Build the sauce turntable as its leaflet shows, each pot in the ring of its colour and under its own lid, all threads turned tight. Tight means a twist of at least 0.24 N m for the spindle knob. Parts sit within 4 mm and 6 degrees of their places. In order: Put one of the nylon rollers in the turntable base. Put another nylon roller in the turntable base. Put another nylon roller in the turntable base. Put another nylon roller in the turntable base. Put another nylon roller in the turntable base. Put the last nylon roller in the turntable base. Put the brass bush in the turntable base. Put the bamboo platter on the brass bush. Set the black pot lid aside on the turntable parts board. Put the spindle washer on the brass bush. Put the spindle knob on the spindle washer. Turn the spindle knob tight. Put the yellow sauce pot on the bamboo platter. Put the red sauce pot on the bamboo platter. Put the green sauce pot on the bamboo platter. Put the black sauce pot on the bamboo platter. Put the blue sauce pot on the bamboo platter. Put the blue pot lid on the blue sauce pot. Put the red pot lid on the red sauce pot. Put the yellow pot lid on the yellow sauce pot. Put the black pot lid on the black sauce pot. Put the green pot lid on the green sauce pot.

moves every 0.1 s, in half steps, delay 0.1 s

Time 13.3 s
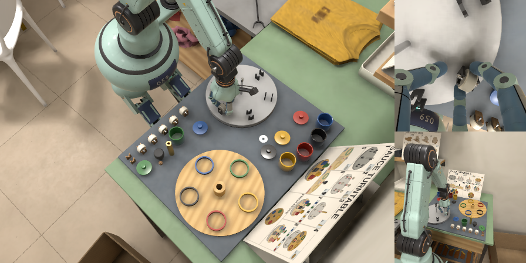C563 R509777413500600500429501429034t500472647i520512652m479511651e468648451

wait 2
Ri497500499m503500499
Ri499500500m501500500
Rt500499500i501501500m499501500
R500498500t500496500i503502500m497502500
R500492500t500494500i505503499m496503499
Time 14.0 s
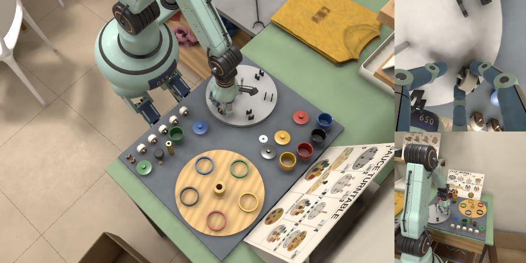C563 R509777413500600500430501429035t500472647i521512652m478512652e468648451

R500484500t500494500i510506496m491506497
R500472500t500499500i505503496m496503496
R496464498500498500500t500504500i501501497m499501497
R473466488500486500500t500506500i498498498m502499498
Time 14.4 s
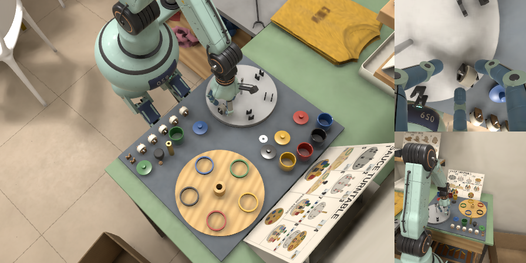C563 R509773413500600500430501429048t500467647i527516648m473515648e465646454

R445472476500472500500m502499499
R416484463501452498500i498498499m502499499
R392496452501432498500
R382500445501426498500
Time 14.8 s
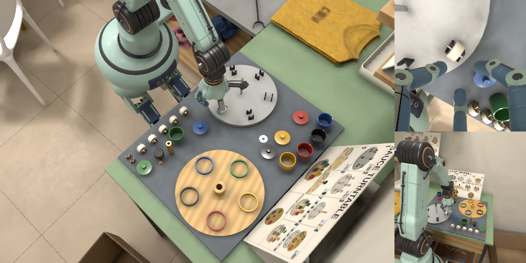C563 R495768407502600501452502412041t500472647i525514647m475514647e458644457

R379500446501424498500
R379500446501424498500
R381502447500424500500
R381502447498424499500
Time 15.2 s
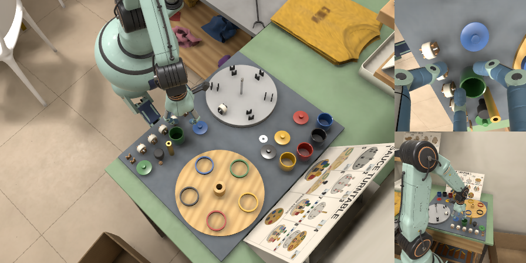C563 R469768396504600503508503400040t500472647i525514647m475514647e454644453

R383502448499426497500
R388510452499430497500
R400518455498436499500
R431530469497458501500
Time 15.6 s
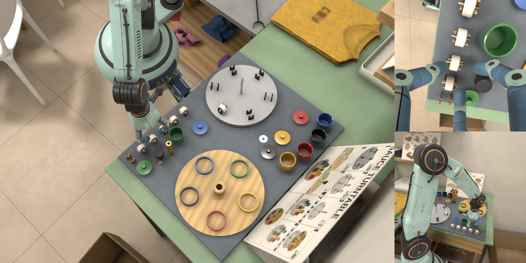C563 R444769385505600504558500419040t500472647i525514647m475514647e449647442

R460536482499480502500
R484524493499492502500
R495510496
hold
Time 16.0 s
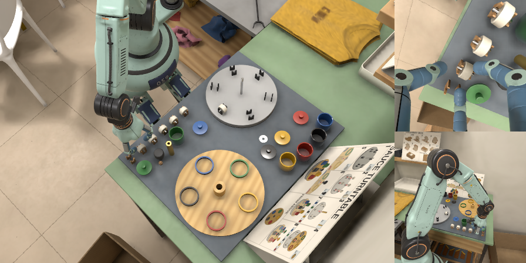C563 R436774381505600504570500429040t500472647i525514647m475514647e447649437

hold
hold
R498512499
R498526499
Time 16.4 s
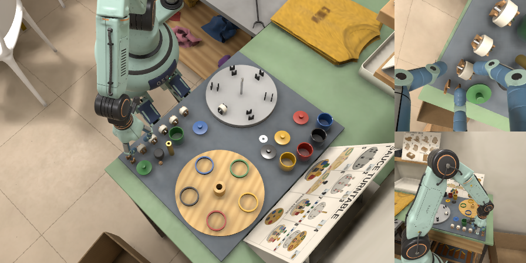C563 R436776381504600504570500429040t500472647i525514647m475514647e447650436

R499532497500502500500
R500530500
R500522500
R499514502
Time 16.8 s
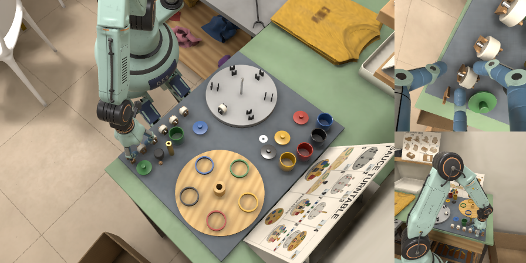C563 R436782381504600504570500428040t500472647i525514647m476514647e446652432

R500508500
hold
hold
hold
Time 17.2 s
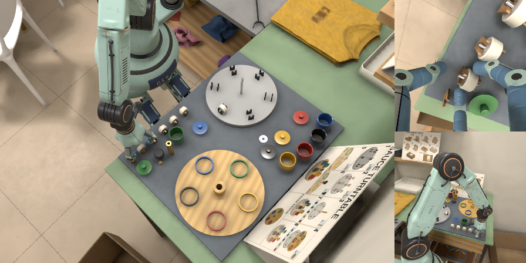C563 R436782381504600503570500428039t500472647i524514647m477513646e446652431

Rm498501501
Ri496498501m500500501
hold
hold
Ri496498501
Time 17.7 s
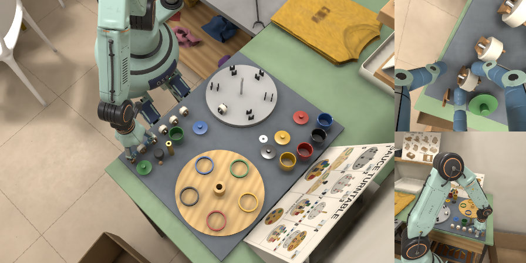C563 R436782381504600503570500428037t500472647i522512648m477513646e446652432

hold
Ri496499501
hold
Ri496499501
